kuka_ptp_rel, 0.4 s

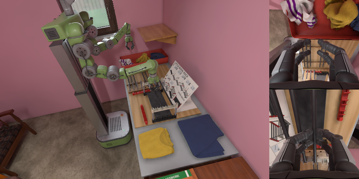R joints 6 -5 62 44 137 123 -48, 542 -245 180, 4 -1 -100, -100 1 -4, 5, tips 18 -10 146, 18 11 145, -18 11 145, -18 -10 146. L joints 36 -7 83 35 122 146 -94, 445 463 292, 0 0 -100, 100 0 0, 18, tips 18 17 147, 18 -17 146, -18 -17 146, -18 17 146. Torso joints 831. Base. Camera 323 -1078 952, 4 75 -66, 98 -17 -13

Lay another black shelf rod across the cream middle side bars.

R: PTP_REL {A1 -0.05, A2 -0.39, A3 0.67, A4 0.14, A5 -0.39, A6 0.65, A7 -0.33}
R: GRIP(6.9)
R: SET_thumb({thumb_x 0.0, thumb_y -17.3, thumb_z 8.1})
R: SET_index({index_x 0.0, index_y 24.0, index_z 11.1})
R: SET_middle({middle_x 0.0, middle_y 24.4, middle_z 11.6})
R: SET_ring({ring_x 0.0, ring_y -24.8, ring_z 12.3})
L: GRIP(17.8)
